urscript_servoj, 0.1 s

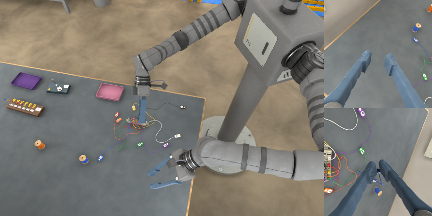R joints 60 4 -43 71 85 -92 79, 674 103 158, 26 59 -76, 3 79 62, 6. L joints 101 64 -111 100 -136 45 39, 701 380 192, 76 -7 -65, -9 -100 0, 30. Camera 730 610 1016, -16 -52 -84, -95 31 -2
servoj([1.0456, 0.0660, -0.7588, 1.2477, 1.4776, -1.6033, 1.3869]) # right
rq_move(242) # right
servoj([1.7568, 1.1136, -1.9349, 1.7416, -2.3812, 0.7842, 0.6848]) # left
rq_move(194) # left

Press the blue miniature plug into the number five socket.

servoj([1.0566, 0.0868, -0.7781, 1.2551, 1.4979, -1.6414, 1.2284]) # right
rq_move(246) # right
